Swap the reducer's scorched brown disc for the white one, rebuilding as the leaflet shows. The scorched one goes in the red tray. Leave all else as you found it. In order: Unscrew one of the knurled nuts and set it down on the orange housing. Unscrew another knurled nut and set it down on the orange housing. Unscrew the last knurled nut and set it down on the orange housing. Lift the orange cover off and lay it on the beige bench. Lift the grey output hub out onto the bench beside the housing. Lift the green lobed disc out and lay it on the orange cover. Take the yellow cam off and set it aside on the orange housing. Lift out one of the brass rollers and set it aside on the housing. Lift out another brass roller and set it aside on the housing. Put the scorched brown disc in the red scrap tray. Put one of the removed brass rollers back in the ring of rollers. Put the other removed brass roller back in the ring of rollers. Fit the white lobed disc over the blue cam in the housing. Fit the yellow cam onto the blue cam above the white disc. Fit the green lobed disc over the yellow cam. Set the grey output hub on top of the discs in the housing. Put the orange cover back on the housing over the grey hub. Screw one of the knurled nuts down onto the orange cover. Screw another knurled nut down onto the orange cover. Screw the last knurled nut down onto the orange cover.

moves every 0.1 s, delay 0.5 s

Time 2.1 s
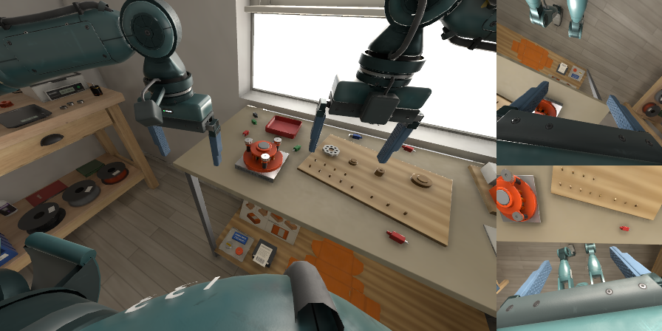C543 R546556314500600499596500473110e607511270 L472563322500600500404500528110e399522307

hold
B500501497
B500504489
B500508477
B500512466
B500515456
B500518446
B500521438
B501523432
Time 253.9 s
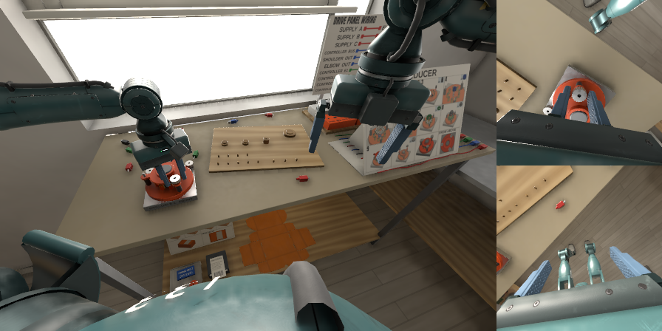C543 R546556314500600499596500473110e607511270 L455589330500600501430500429032e387528297

L500500500500487500500
hold
hold
L500500500500500500494
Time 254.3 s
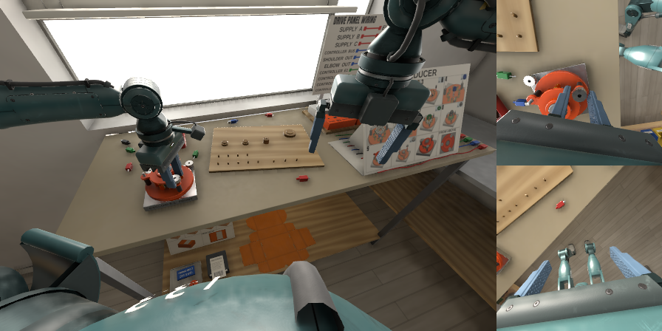C543 R546556314500600499596500473110e607511270 L455589330500600500502500400032e387528297

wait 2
L500500500500523500500e501496500
L500500500500546500500
L500500500500554500500
L500500500500555499500
L500500500500554499500
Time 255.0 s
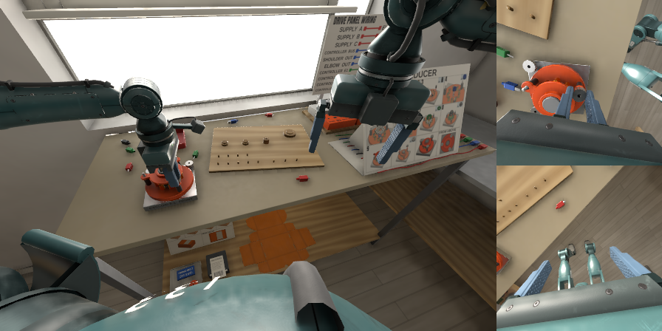C543 R546556314500600499596500473110e607511270 L455589330500600500514500401024e387528296

L500500500500554500500e500499500
L500500500500555500500
L500500500500555500500
L500500500500555500500
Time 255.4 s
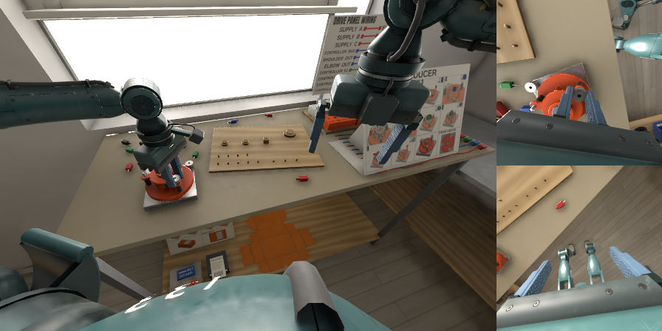C543 R546556314500600499596500473110e607511270 L455589330500600500451500413024e387528296

L500500500500555499500e501500500
L500500500500555499500
L500500500500554500500
L500500500500554500500
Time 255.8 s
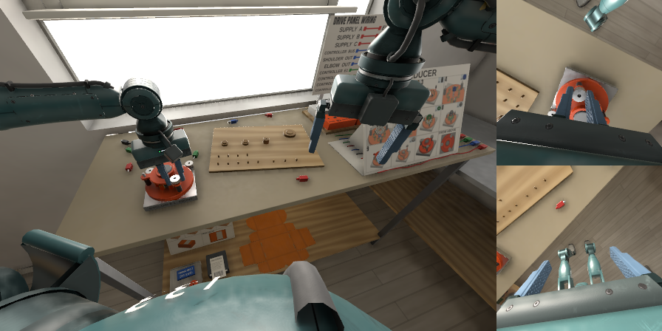C543 R546556314500600499596500473110e607511270 L455589330500600500403500476024e387529296

L500500500500555500500e500499500
L500500500501555500500
L500500500500555500500
L500500500500555500500
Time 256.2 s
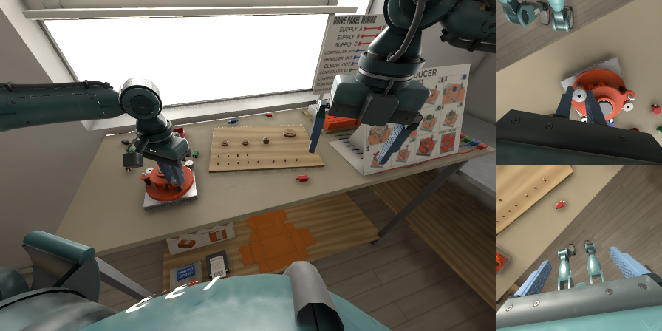C543 R546556314500600499596500473110e607511270 L455589330501600500417500555024e387529296

L500500500500555500500e500499500
L500500500500555500500
L500500500500554500500
L500500501500554499500
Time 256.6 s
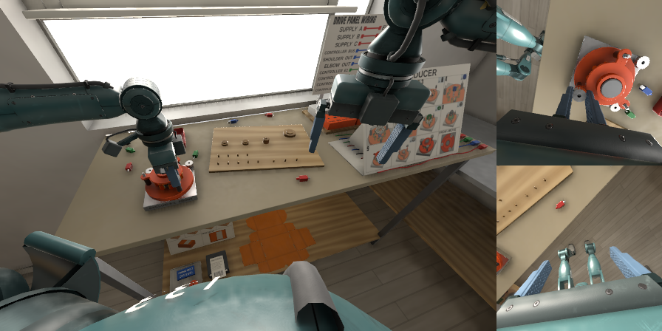C543 R546556314500600499596500473110e607511270 L455589330501600500484500599023e387530297

L500500501500555499500e499499499
L500500501500555500500
L500500501500555500500
L500500501500555499500
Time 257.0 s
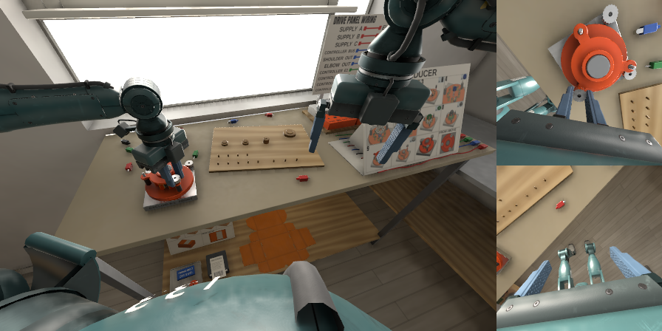C543 R546556314500600499596500473110e607511270 L455589330500600500562500579023e387530297

L500500501501555499500e498500498
L500500501501555499500
L500500501500551500510
L500500501500531500509
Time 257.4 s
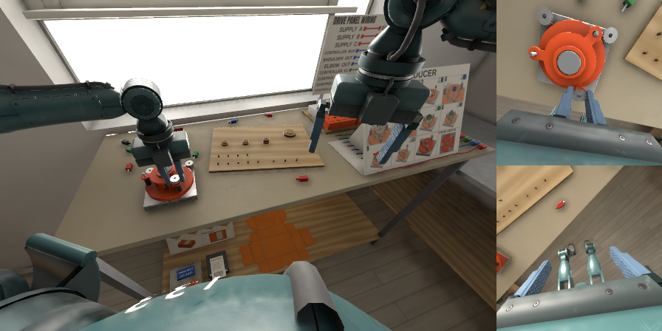C543 R546556314500600499596500473110e607511270 L455589330500600500600500509023e387530297

L500500501500506500500
L500500500500478500500
L500500499500456500500e500497499
L500500499500447500500
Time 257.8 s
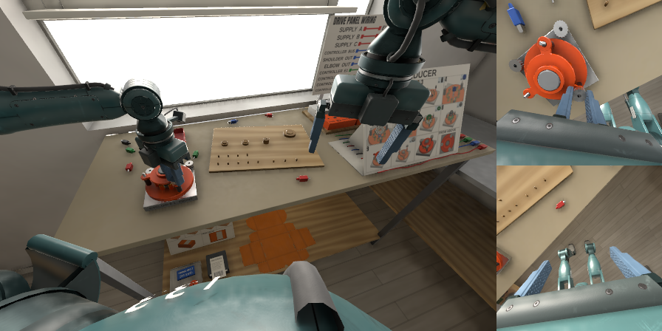C543 R546556314500600499596500473110e607511270 L455589330500600500574500433023e387531297

L500500500500446500500
L500500500500446500500
L500500500500445500500e501497500
L500500500500446500500
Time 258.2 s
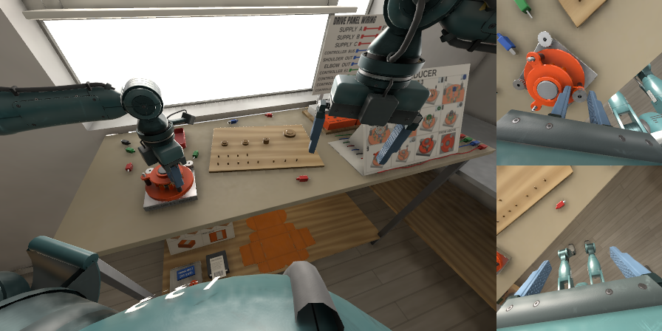C543 R546556314500600499596500473110e607511270 L455589330500600500578500438032e387531297

L500500500500446500500
L500500500500445500500
L500500500500445500500e501497500
L500500500500446500500
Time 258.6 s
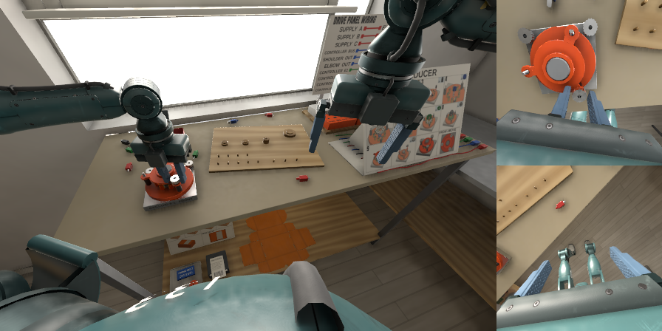C543 R546556314500600499596500473110e607511270 L455589330500600500599500514032e387530297

L500500500499446500500
L500500500499446500500
L500500500500446500500e501497500
L500500500500446501500
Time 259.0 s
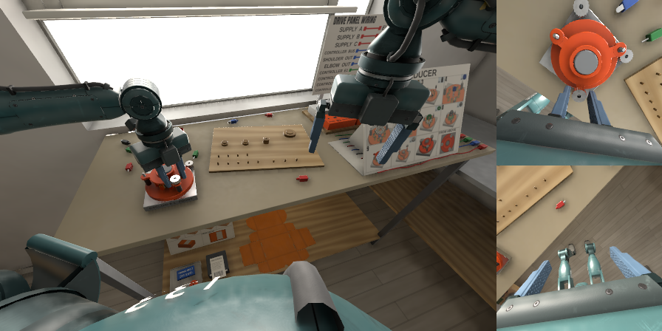C543 R546556314500600499596500473110e607511270 L455589330501600500557499582032e387530296

L500500500500445500500
L500500500500445500500
L500500500500446500500e499497499
L500500500500446500500
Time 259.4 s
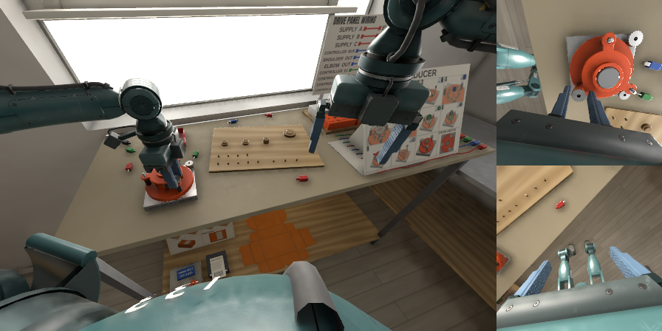C543 R546556314500600499596500473110e607511270 L455589330501600500480500598032e387530296

L500500500500446500500
L500500500499446500500e500498500
L500500500500445500500
L501500500500445500500
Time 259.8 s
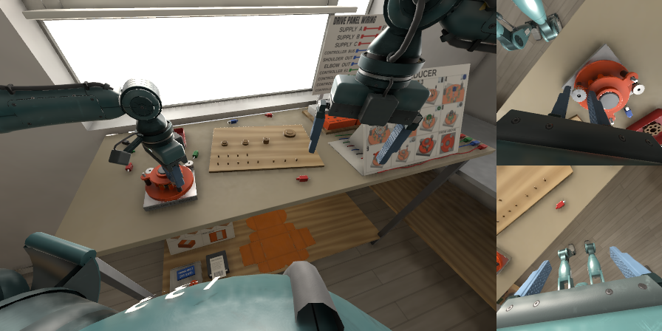C543 R546556314500600499596500473110e607511270 L455589330500600501414500552032e387529296

L500500500500446500500e500499500
L500500500500446500500
L500500500500446500500e501497500
L500500500500446500500
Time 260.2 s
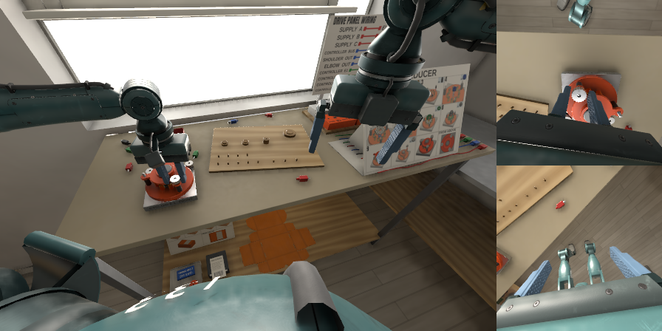C543 R546556314500600499596500473110e607511270 L455589330500600500404500473032e387528296

L500500500500449500488
L500500499500467500500
L500500500500487500500
L500500500500497500500
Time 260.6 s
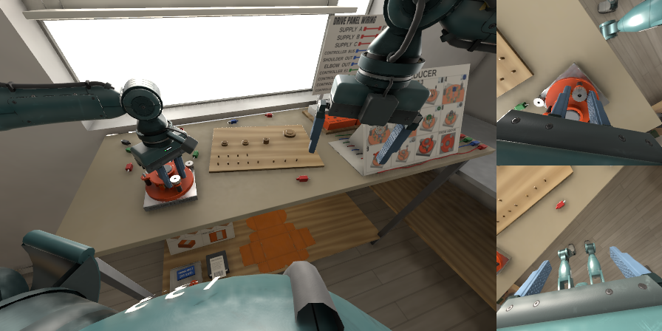C543 R546556314500600499596500473110e607511270 L455589330500600500454500411032e387528297

hold
L500500500500500500496
hold
L500500500500504500500
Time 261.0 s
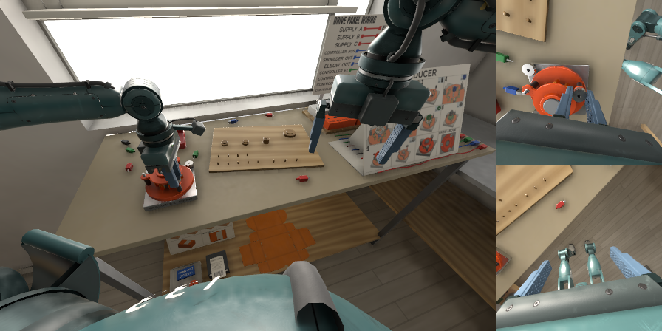C543 R546556314500600499596500473110e607511270 L455589330500600500512500401023e387528297

L500500500500523500500e501496500
L500500500500544500500
L500500500500553500500
L500500500500554500500
L500500501500555500500
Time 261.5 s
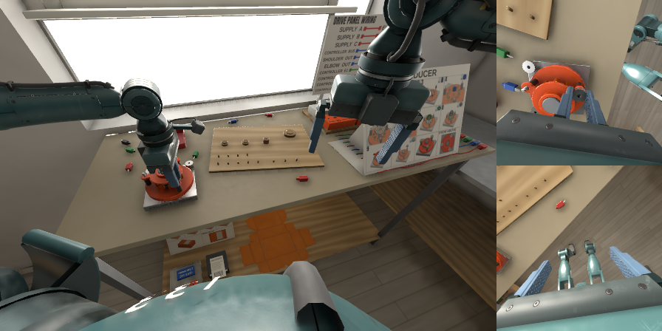C543 R546556314500600499596500473110e607511270 L455589330500600500512500401023e387528297

L500500501500555499500e499500499
L500500501500555499500
L500500501500554500500
L500500501501555500500
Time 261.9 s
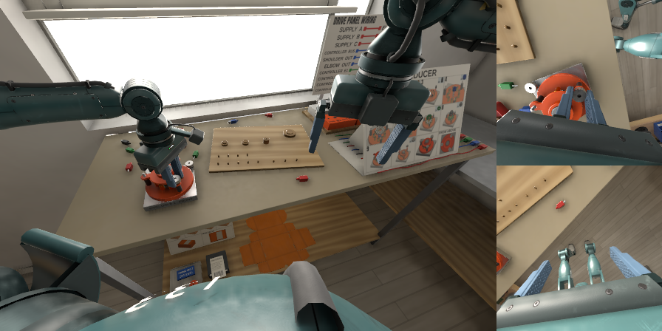C543 R546556314500600499596500473110e607511270 L455589330500600500451500413023e387528297

L500500501501555499500e500500499
L500500501500554499500
L500500501500555500500
L500500500500555500500
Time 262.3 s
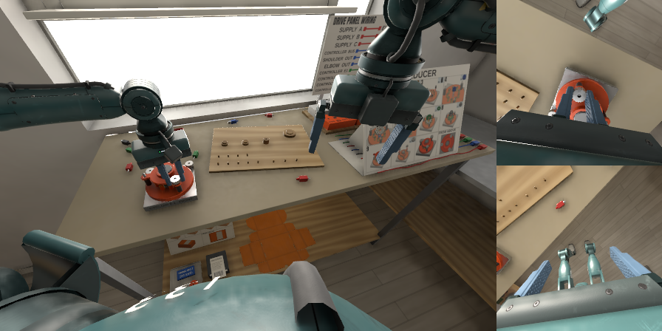C543 R546556314500600499596500473110e607511270 L455589330500600500403500477023e387529297

L500500500500555500500e500499500
L500500500500555499500
L500500500500554499500
L500500500500554500500
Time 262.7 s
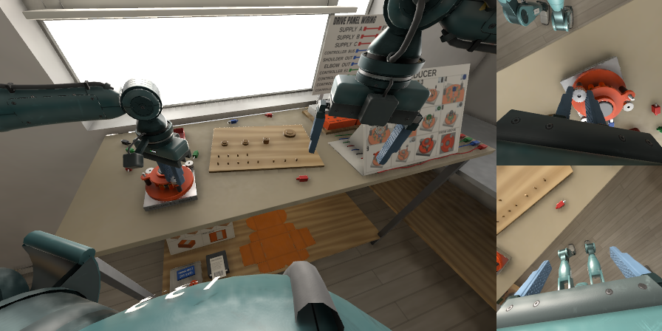C543 R546556314500600499596500473110e607511270 L455589330501600500417500555023e387529297

L500500500500555500500e500498500
L500500500500555500500
L500500500500555499500
L500500500500555499500
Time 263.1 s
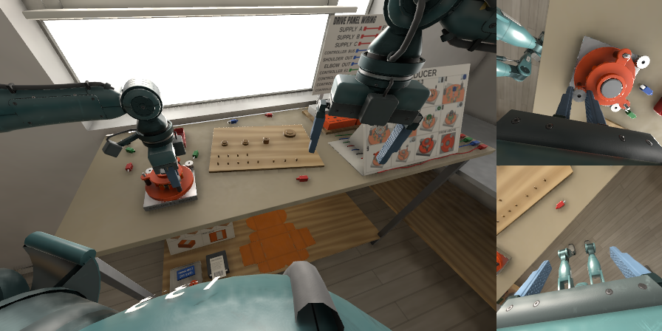C543 R546556314500600499596500473110e607511270 L455589330501600500485500599023e387530297

L500500500501555500500
L500500500501554500500e500500500
L500500500500554500500
L500500500500555500500
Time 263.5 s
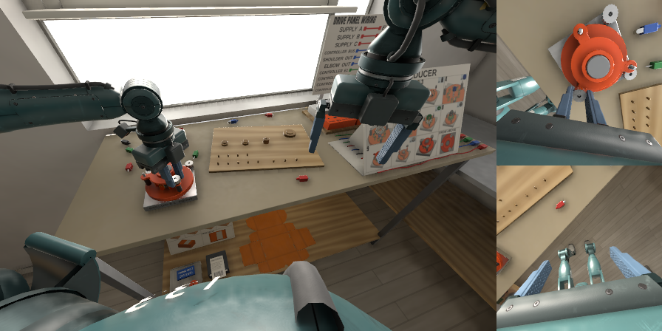C543 R546556314500600499596500473110e607511270 L455589330500600500562500579023e387530297

L500500500500555499500e500499499
L500500500500555499500
L500500500500551500510
L500500500500531500509
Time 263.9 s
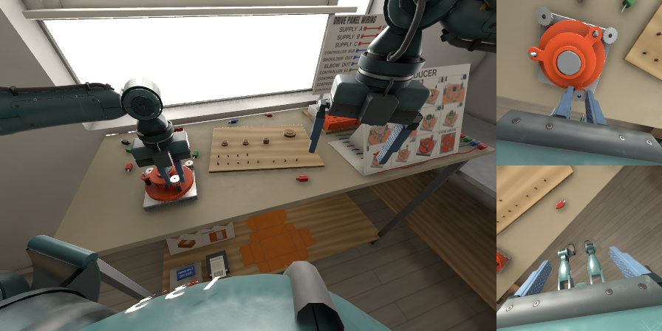C543 R546556314500600499596500473110e607511270 L455589330500600500600500509023e387531297

L500500500500506500500
L500500500500478500500
L500500500500456500500e499497499
L500500501500447500500
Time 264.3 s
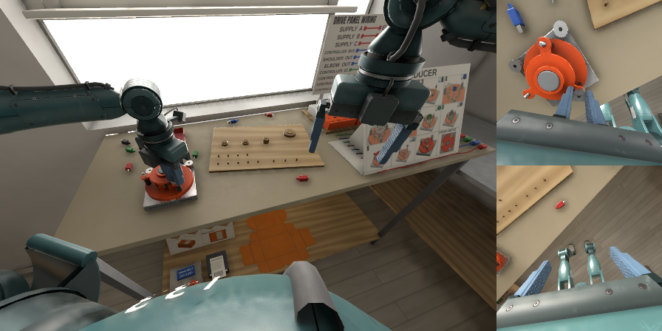C543 R546556314500600499596500473110e607511270 L455589330500600500574500433023e387531297

L500500500500446500500
L500500500500446500500
L500500500500445500500e501497500
L500500500500446500500
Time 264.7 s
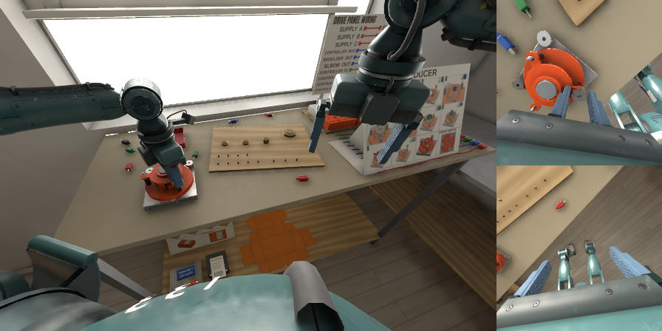C543 R546556314500600499596500473110e607511270 L455589330500600500578500437032e387531297

L500500500500446500500
L500500500500446500500
L500500500500445500500e501497500
L500500500500445500500
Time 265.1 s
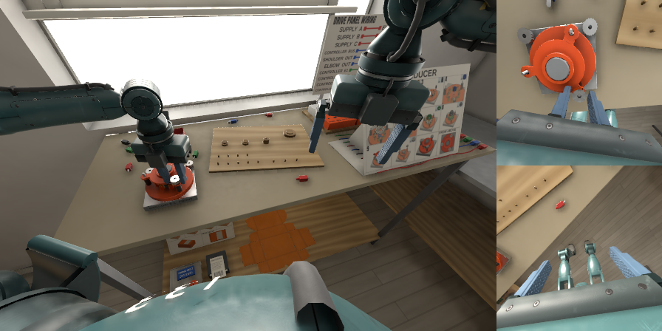C543 R546556314500600499596500473110e607511270 L455589330500600500599500514032e387530297

L500500500499446500500
L500500500499446500500
L500500500500446500500e501497500
L500500499500446500500
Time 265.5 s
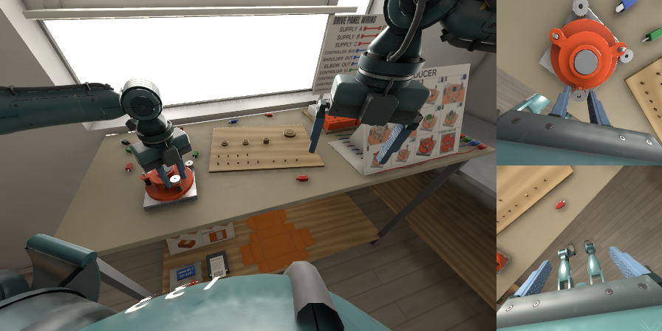C543 R546556314500600499596500473110e607511270 L455589330501600500558499582032e387530296

L500500500500446500500
L500500500500446500500
L500500500500445500500e501497500
L500500500499445500500
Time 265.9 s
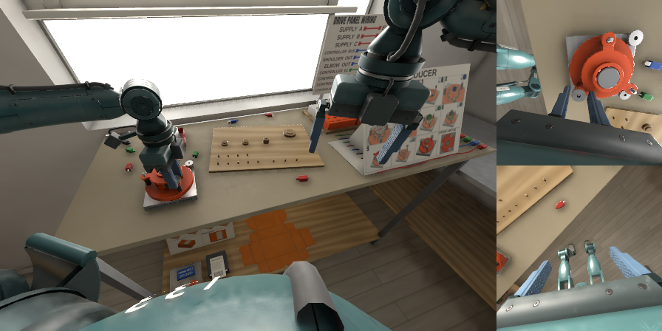C543 R546556314500600499596500473110e607511270 L455589330501600500480500598032e387529296

L500499500500446500500
L500500500500446500500
L500500500500446500500e500498500
L500500500500446500500
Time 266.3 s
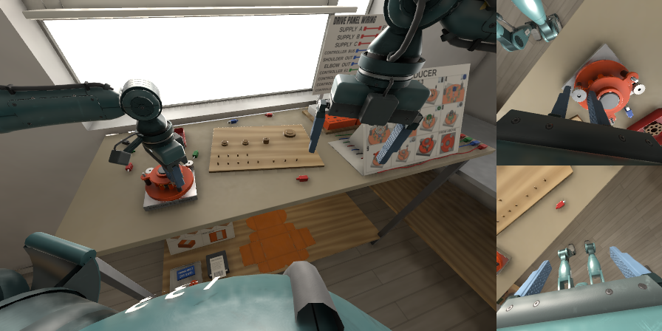C543 R546556314500600499596500473110e607511270 L455589330501600501415500552032e387529296

L500500500500446500500e501496500
L500501500500445500500
L500500500500445500500
L500500500500446500500
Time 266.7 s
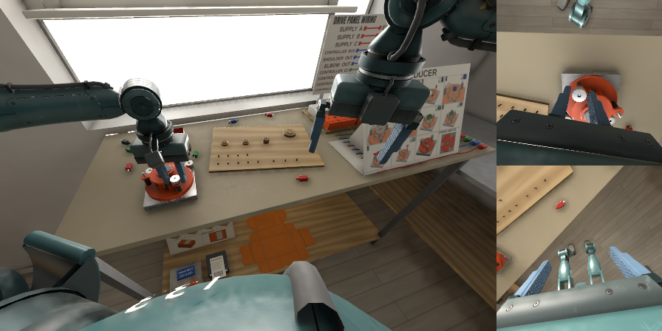C543 R546556314500600499596500473110e607511270 L455589330500600501404501473032e387529296

L500500500500450500488e499497499
L500500500500467500500
L500500500500487500500
hold
